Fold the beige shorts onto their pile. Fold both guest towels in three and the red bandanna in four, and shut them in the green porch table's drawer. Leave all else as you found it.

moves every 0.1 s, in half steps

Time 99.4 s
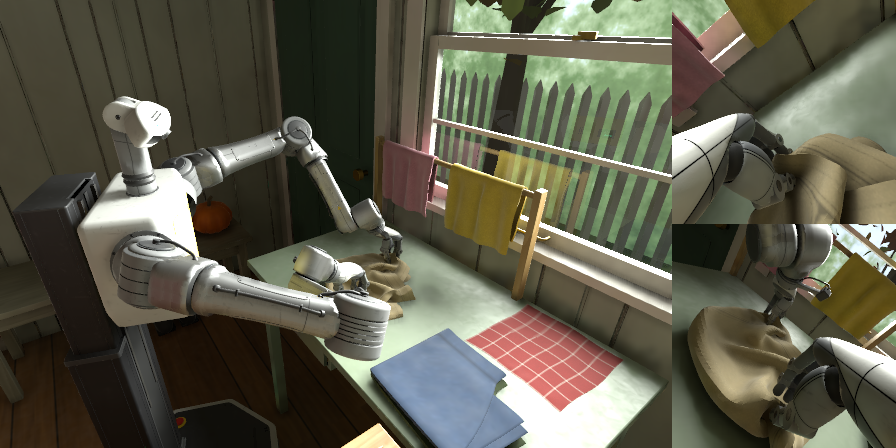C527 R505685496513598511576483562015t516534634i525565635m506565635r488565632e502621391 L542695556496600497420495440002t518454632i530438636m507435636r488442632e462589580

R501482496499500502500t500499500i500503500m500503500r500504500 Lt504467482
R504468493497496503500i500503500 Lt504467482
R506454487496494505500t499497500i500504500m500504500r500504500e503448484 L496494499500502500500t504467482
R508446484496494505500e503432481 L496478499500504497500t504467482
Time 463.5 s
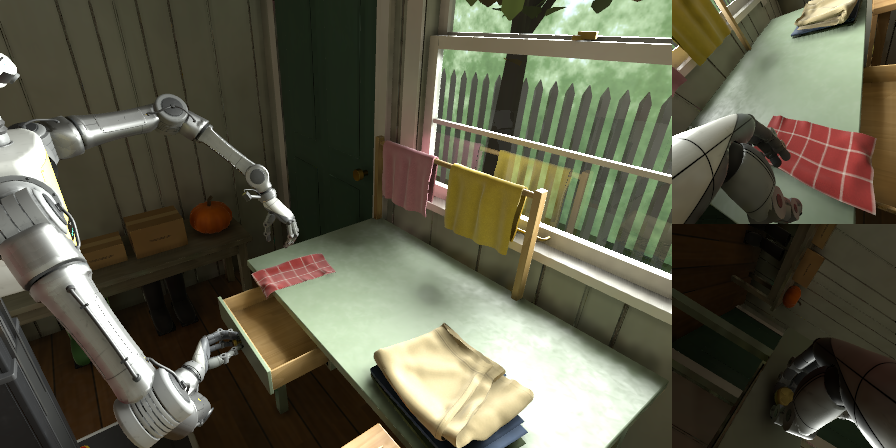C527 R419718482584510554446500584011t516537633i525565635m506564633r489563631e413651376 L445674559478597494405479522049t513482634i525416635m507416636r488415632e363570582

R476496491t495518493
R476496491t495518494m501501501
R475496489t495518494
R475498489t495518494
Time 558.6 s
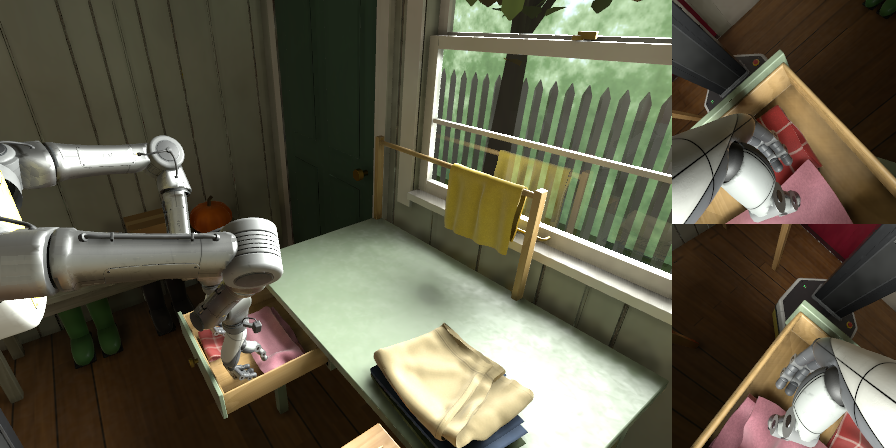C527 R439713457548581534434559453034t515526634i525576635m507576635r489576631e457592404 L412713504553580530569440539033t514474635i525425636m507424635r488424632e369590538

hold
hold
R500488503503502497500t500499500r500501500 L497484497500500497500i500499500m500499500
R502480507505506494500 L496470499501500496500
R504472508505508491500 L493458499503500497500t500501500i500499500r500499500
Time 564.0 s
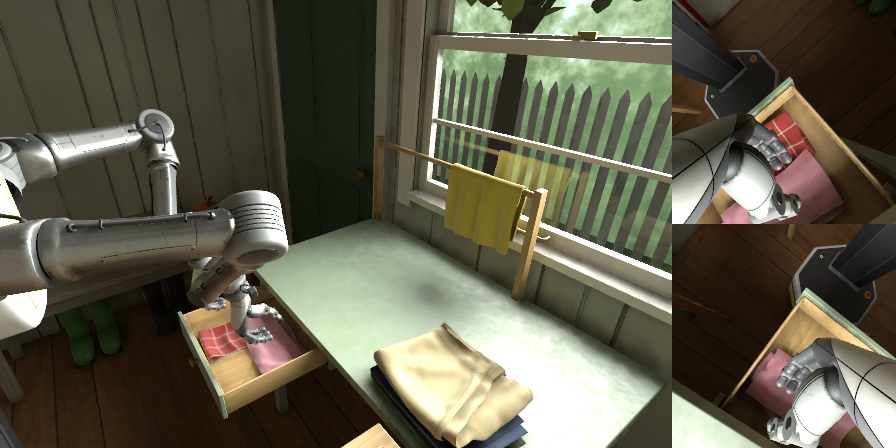C527 R451685465567561543449579467041t514522634i525579635m507579635r489580632e461577399 L411687504562570535561429534041t514478634i525421636m507421635r488420632e363573545

R524468509513498482500t500497500i500502500r500502500 L525470505515500473500t500502500i500498500m500498500r500498500
R529462512513500482500i500502500m500502500r500502500 L532462506516500472500t500501500i500499500m500499500
R535458514513500482500t500498500i500502500m500502500r500502500 L535458508515500473500t500503500i500497500m500497500r500497500
R537458515511498481500t500498500 L538460511515500473500t500501500i500499500m500499500r500499500
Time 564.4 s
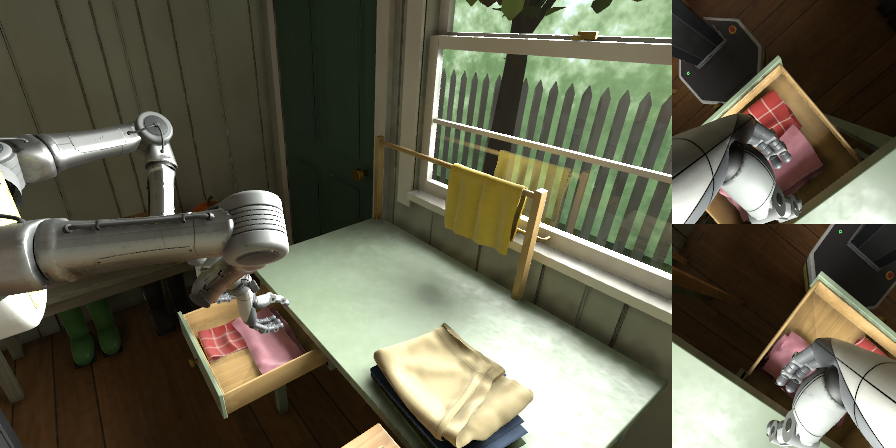C527 R458677468574548548460588474046t514520634i525582635m507582635r489582632e462575396 L419678506574552542546415526045t514480634i525418636m507418635r488418632e361575546

R537462515510498482500t500498500i500502500m499502500r500502500 L541462511515500473500t500503500i500497500m500497500r500497500
R538464516511500483500 L541466511515500473500t500501500i500499500m500499500r500499500
R540472518514500480500t500498500i500503500m500503500r500503500 L548472514515500473500t500503500i500497500m500497500r500497500
R541480519514498477500i500502500m500502500r500502500 L556478518515500476500t500501500i500499500m500499500r500499500e515508489
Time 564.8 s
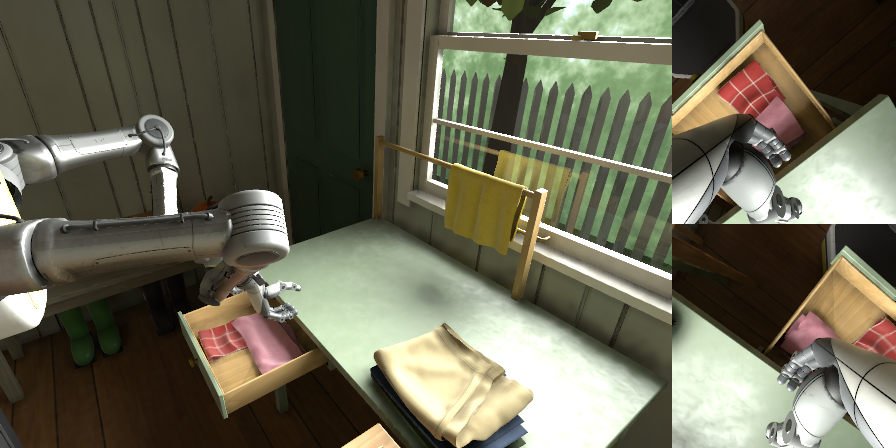C527 R467670473579533552473594482051t513518634i525584635m506585635r489585632e462574394 L429671510582533547528405516050t513482634i525416636m507416635r488415632e362578546

R546482520514498477500t499497500i500503500m500503500r500503500 L563480521514500477500t499503500i500497500m500497500r500497500
R550482521515500479500t500498500i500501500m500501500r500501500 L569480524514500477500t500501500i500499500m499500500r500499500
R552484522515500479500t499497500i500502500m500502500r500503500 L572480526514500477500t499504500i500497500m500497500r501497500
R550484524515498479500r500501500e498520506 L572480526511500478500t500501500i500499500m500499500r501499500
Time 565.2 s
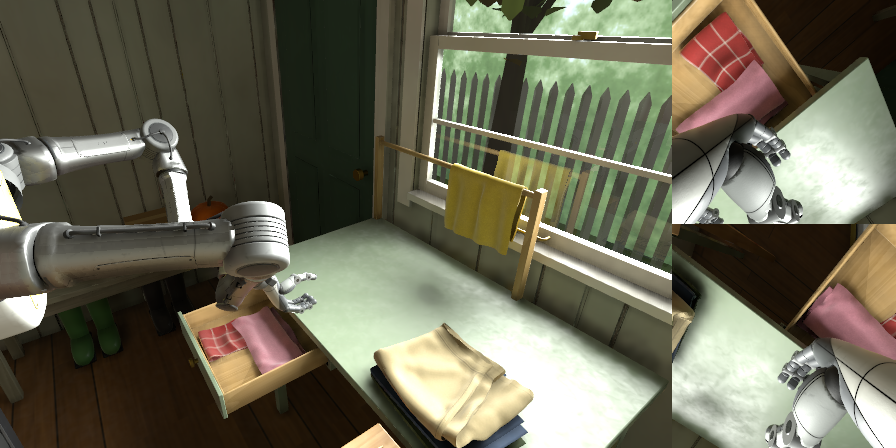C527 R478666477582517554486599491055t513515634i525586635m506586635r488587632e462578393 L443666514586516549514401508053t513484634i525414636m506414636r488414632e366580543

R550484524515498479500t499497500i500503500m500503500r500503500e498518506 L573482527511500478500t499504500i500496500m500496500r500496500
R550486524514498477500t500499500i500501500m500501500r500501500e497524503 L573484527514500477500t500501500i500499500m500499500r500499500
R550486521514500477500t500497500i500503500m500503500r500503500e496532505 L572486526514500477500t499504500i500497500m500497500r500496500
R547486521515500479500t500499500i500501500m500501500r500501500 L568486525512500479500t500501500i500499500m500499500r500499500
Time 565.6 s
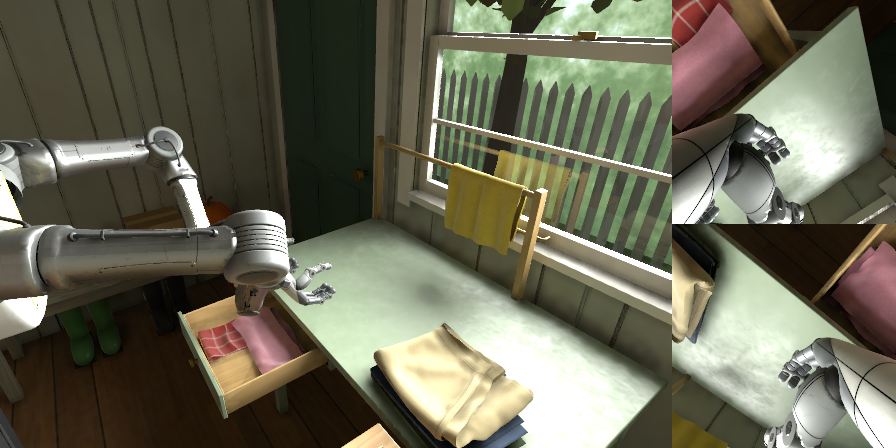C527 R491661483583495555504600503061t512512634i525589635m506590635r488590632e462583394 L462662522586495550496400497060t512488634i525411636m507411635r489410632e369585539

R543490520514498480500t499497500i500504500m500503500r500503500 L562488523512500479500t499504500i500496500m500496500r500497500
R539492519512498479500t500499500i500501500m500501500r500501500 L556488521511502478500t500502500i500498500m500498500
R533492514514498477500t499496500i500503500m500504500r500504500 L546490517512502476500t499503500i500497500m500496500r500497500
R525494511514498480500m500503500 L534494515512500479500i500498500m500498500
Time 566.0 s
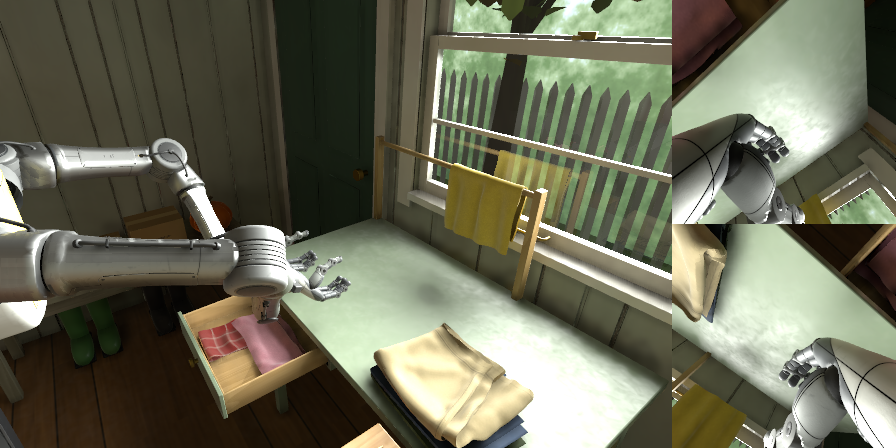C527 R499659487581477555519597513067t512509634i525592635m506593635r488593632e461590394 L473659526584476549479403488067t512491635i525408636m507407635r489407632e372592535

R510496506509498489500t500498500 L518496507507500488500
R502496501504500495500
hold
hold
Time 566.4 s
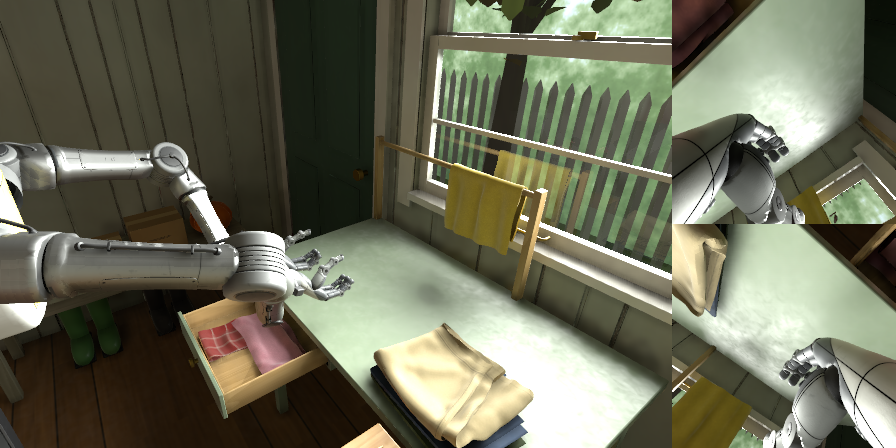C527 R500659488580472554523596516069t512508634i525593635m506594635r488594632e460592395 L475659526583472549476404486068t512491635i525407636m507407635r489406632e373594533

hold
hold
L500500500
hold
hold
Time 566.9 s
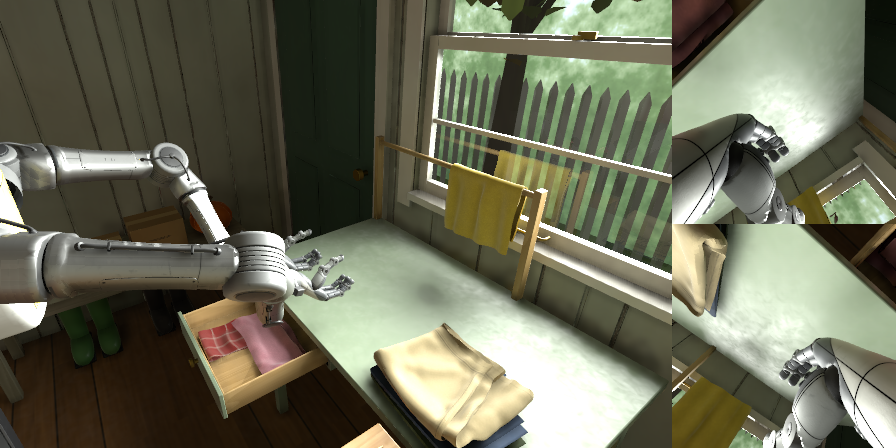C527 R500659488580473554523596516069t512508634i525593635m506594635r488594632e460592395 L475659527583472548476404486068t512491635i525407636m507407635r489406632e373595533

L497498500
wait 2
B501499500
B505498500
B511496500
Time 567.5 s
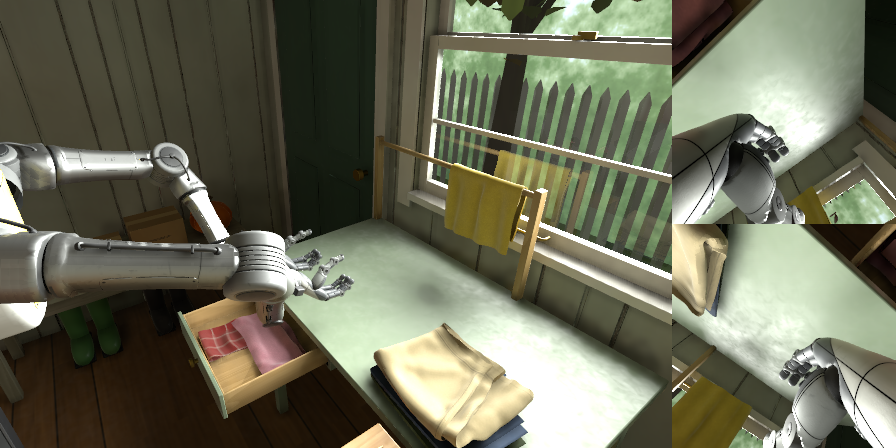C527 R501659488580472554523596516069t512508634i525593635m506594635r488594632e461592395 L476659527583472548476404486068t512491635i525407636m507407635r489406632e374595533

B518493500
B524490499
R503502500 B529488499
B534487500
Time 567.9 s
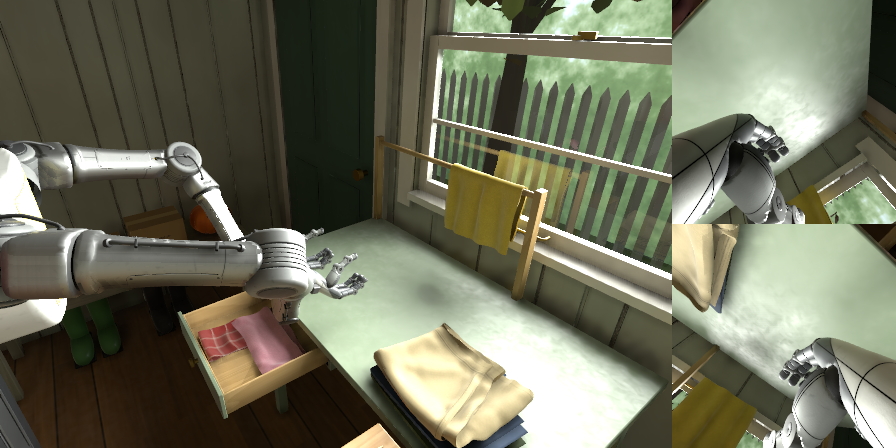C527 R512659490580473554523596515069t512508634i525593635m506594635r488594632e471593397 L487659529583473548476404487068t512491635i525407636m507407635r489406632e384595535

B538485500
B542483499
B544482499
B547482499
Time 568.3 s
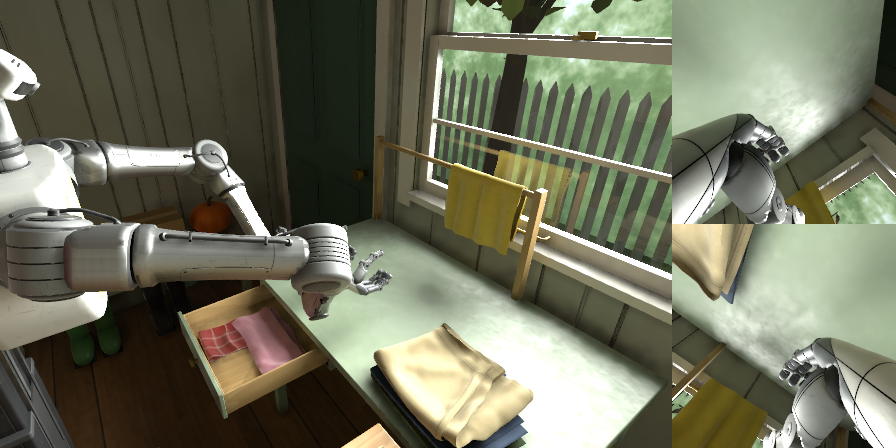C527 R528659493580473554523596515069t512508634i525593635m506594635r488594632e490593400 L503659532583472548476404487068t512491635i525407636m507407635r489406632e403595539

B550481499
B550480499
B550479499
B550480499
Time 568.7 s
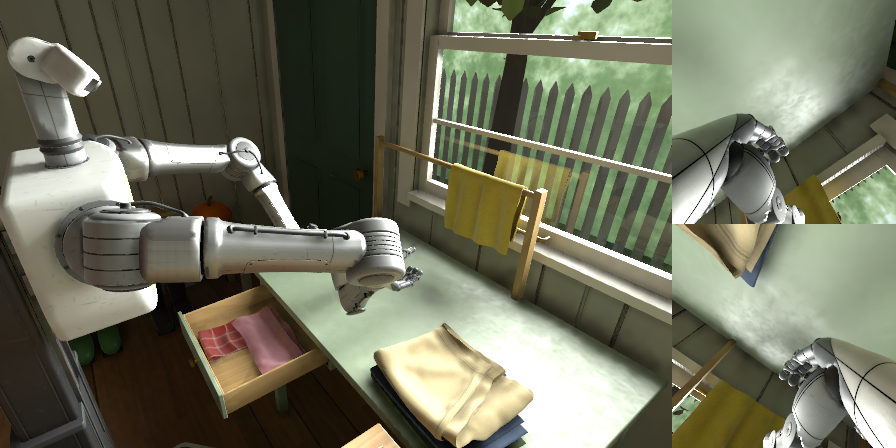C527 R553659497580473553523596515069t512508634i525593635m506594635r488594632e512593404 L528659536583473548476404487068t512491635i525407636m507407635r489406632e426595543

B549481499
B547481499
B543482500
B540484500
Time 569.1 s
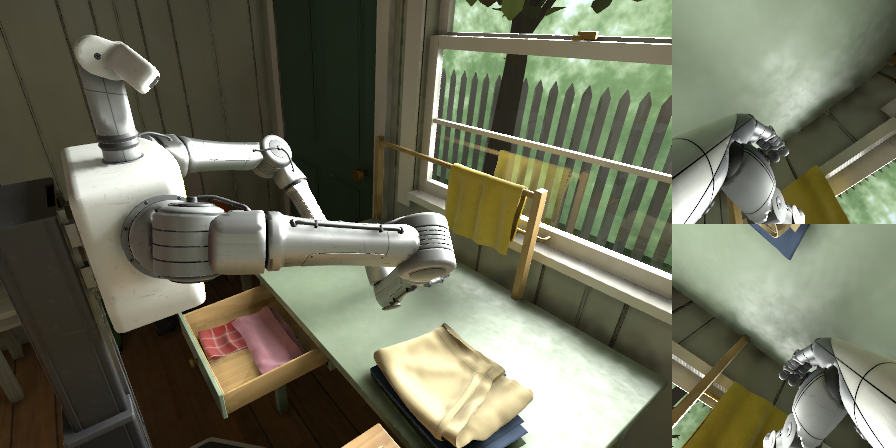C527 R575659501580473553523596515069t512508634i525593635m506594635r488594632e534592408 L550659540583473548476404487068t512491635i525407636m507407635r489406632e448595547

B536486499
B531488499
B526490500
B521492500
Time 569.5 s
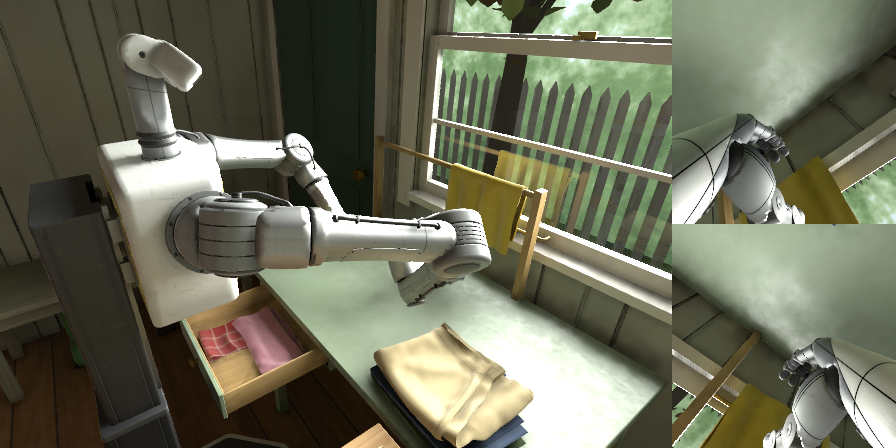C527 R590659504580473553523596515069t512508634i525593635m506594635r488594632e549592411 L565659543584473548476404487068t512491635i525407636m507407635r489406632e463595550

B515494500
B509496500
hold
hold
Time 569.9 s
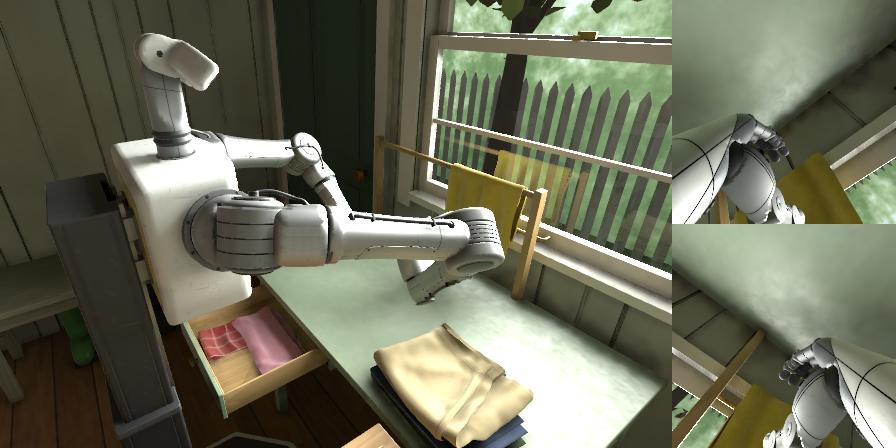C527 R595659504580473553523596515069t512508634i525593635m506594635r488594632e553592411 L570659543584473548476404487068t512491635i525407636m507407635r489406632e467595551

hold
hold
hold
hold
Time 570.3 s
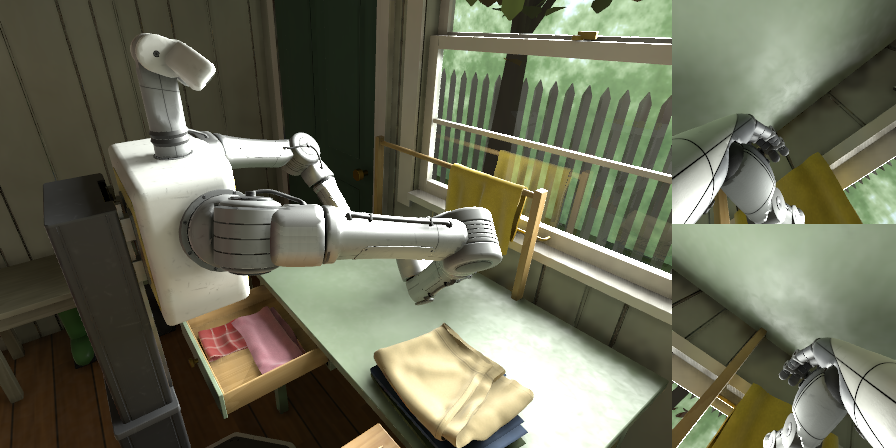C527 R594659504580473553523596515069t512508634i525593635m506594635r488594632e553593412 L569659543583472548476404487068t512491635i525407636m507407635r489406632e467595551

hold
hold
R506498502501500498500 L502498507501500498500
R516500506504500495500 L510502516504500495500
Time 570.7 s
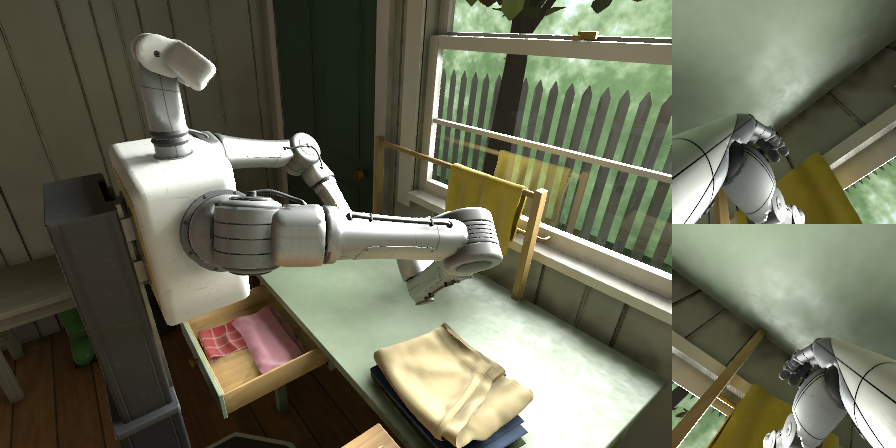C527 R595659505580472553523596516069t512508634i525593635m506594635r488594632e553593412 L570659544583472548476404486068t512491635i525407636m507407635r489406632e467595551

R525502511502498494500 L516506524502500494500
R529504512502498494500 L518506528502500494500
R531502513504498495500 L518504531504502495500
R531502513504498495500 L521504531504502495500
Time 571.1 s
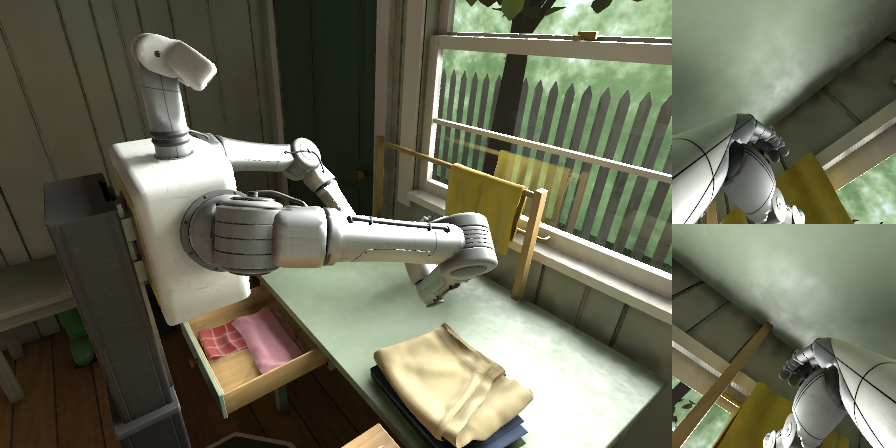C527 R601660507578467553527595518069t512508634i525593635m506594635r488594632e552596413 L574660550582467547471405484068t512491635i525407636m507407635r489406632e467599550

R531502513 L521504528504500495500
R530504514501500496500 L521504525501500496500
R527502515502500494500 L522504521502500494500
R523502514504500495500 L522504518504500495500
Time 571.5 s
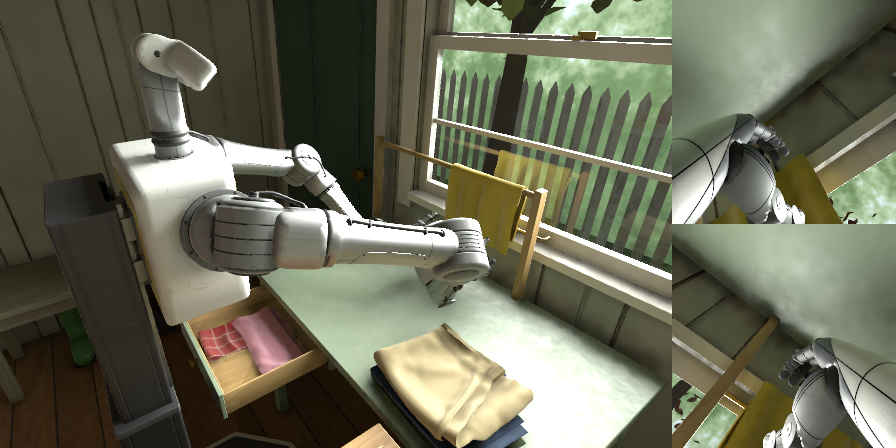C527 R608661511577463553531593520069t512508634i525593635m506594635r488594632e550600416 L580662556581463546468407482068t512491635i525407636m507407635r489406632e468603547

R520502514504498495500 L521502512504502495500
R523504514504500495500 L521502512502500494500
R523504514504500495500 L523504514502500494500
R520502514504500495500 L521502515504500495500
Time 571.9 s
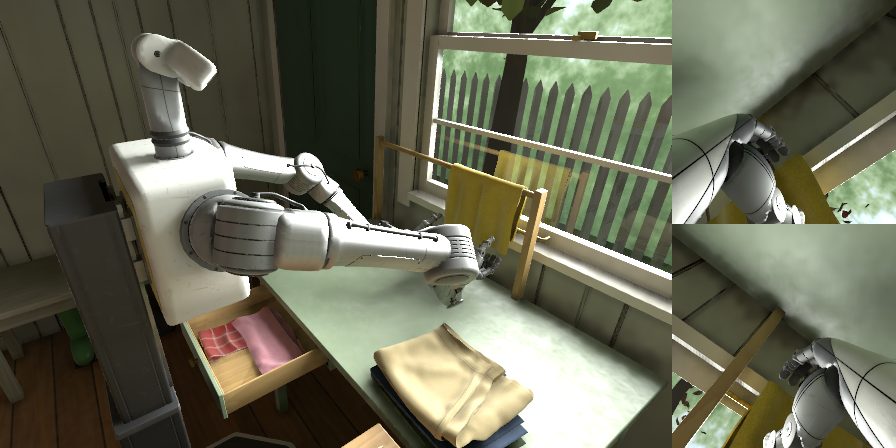C527 R614662514575459551534591523069t512508634i525593635m506594635r488594632e547605420 L585663559579458545464409480068t512491635i525407636m507407635r489406632e470608542

R518502513502500494500 L518502513504500495500
R518502510502500494500 L514502512502500494500
R514502509504500495500 L512500507502500494500
R510500506504500495500 L510498506503500497500
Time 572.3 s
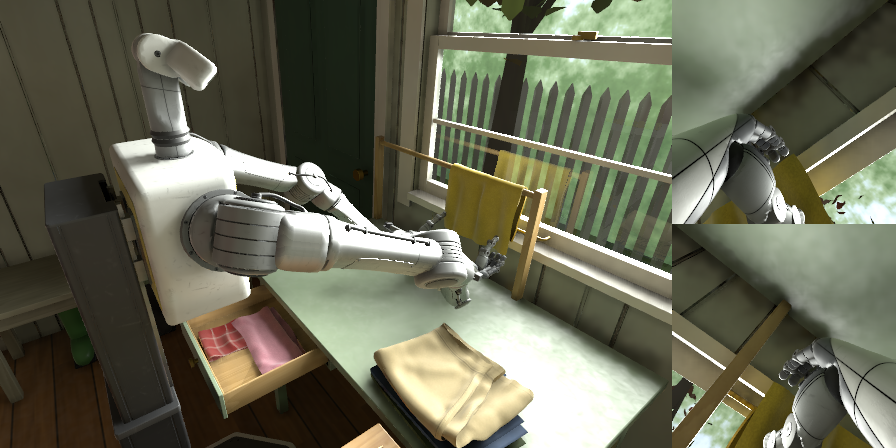C527 R618663517574454550538589526069t512508634i525593635m506594635r488594632e543610424 L589663562577454544460411477068t512491635i525407636m507407635r489406632e471613536

L503498503501500498500
L497498500
hold
hold
hold
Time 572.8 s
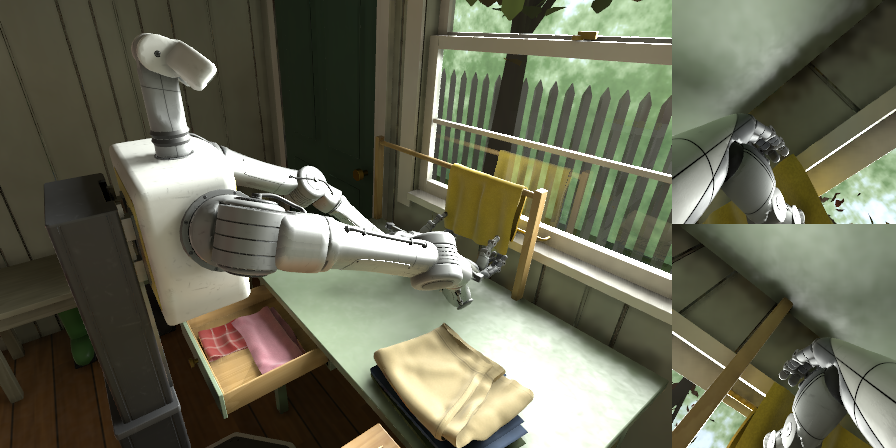C527 R619663517573453550539588526069t512508634i525593635m506594635r488594632e542612425 L590664562577453544459412477068t512491635i525407636m507407635r489406632e472615534

hold
hold
R496496499 L494494498
hold
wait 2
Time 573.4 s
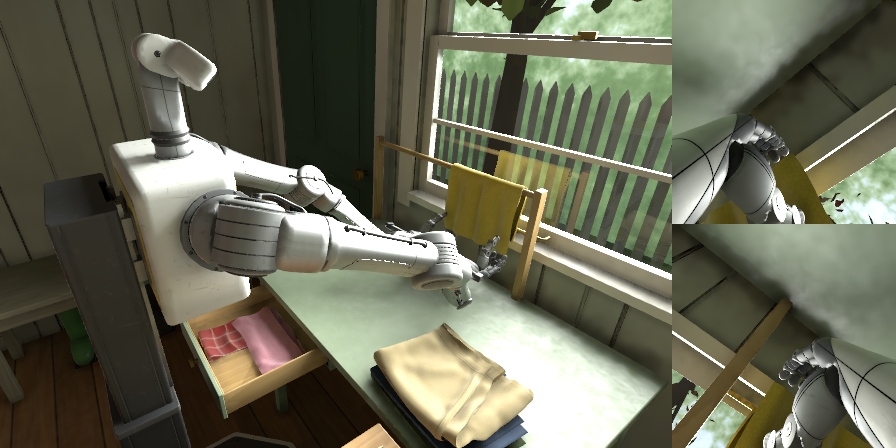C527 R619663517573453550539588526069t512508634i525593635m506594635r488594632e542612425 L590663562577453544459412477068t512491635i525407636m507407635r489406632e472614535

R500494497t500502500i500499500r500497500 L494496501t500499500i500502500m500502500r500502500
R501492496t500508500i499495500m500498500r500495500 L495496503t500498500m500501500r500504500
R501492496t500502500i500498500m500499500r500499500 L496494505t501484498i499509499m500505499
R500492497t500503500i500496500m500495500r500498500 L497494500t500500499i500502500m500503500r500501500
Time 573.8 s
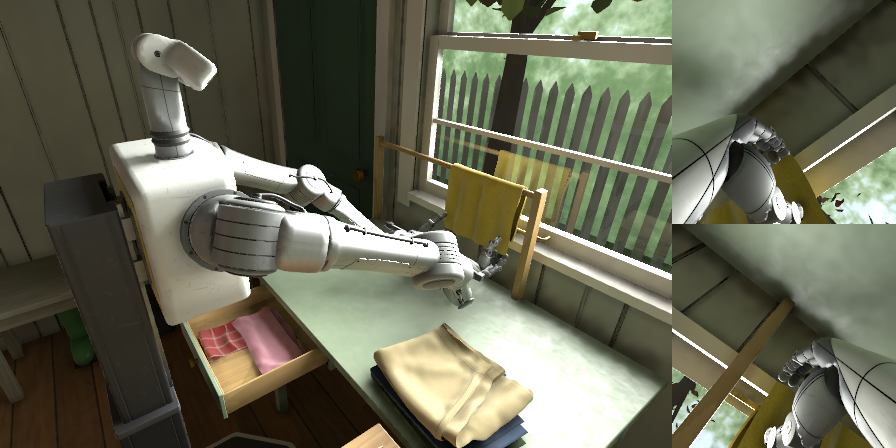C527 R619662517573453550539588526062t512513634i525590635m506593635r488591632e543611425 L590663563577453544459412477060t513486634i525411635m507409635r489410632e472614535

R498492499t500503500i500496500m500495500r500496500 L497492500t500501500i500503500m500505500r500503500
R498492499t501504500i500495500m500495500 L497492500t500501500i500503500m500505500r500505500
R498494499t501504500i500496500m500495500r500495500 L497492500t501496500i500505500m500505500
R497492500t501504500i500495500m500495500r500495500 L498492499t501496500i500505500m500505500r500505500
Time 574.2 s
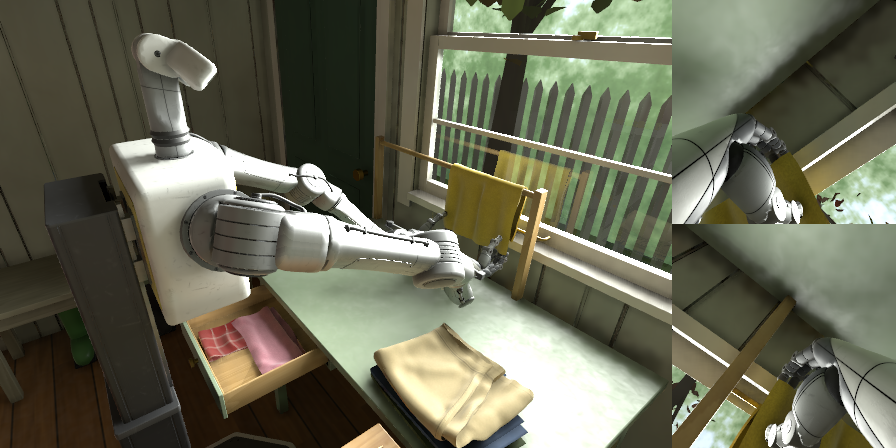C527 R620661517573453550539588526052t513517634i525584635m506586635r488586632e543610425 L590662563577453544459412477051t513484634i525416635m507416635r489415632e472613536

R497492500m500495500r500495500 Lt501496500i500504500m500504500r500504500
R500492500t501504500i500496500m500495500r500495500 L497492500t501496500i500504500m500504500r500505500
R500492500i500496500m500495500r500496500 L497492500t501496500i500503500m500503500r500504500
Rt501504500 L499492502t501496500
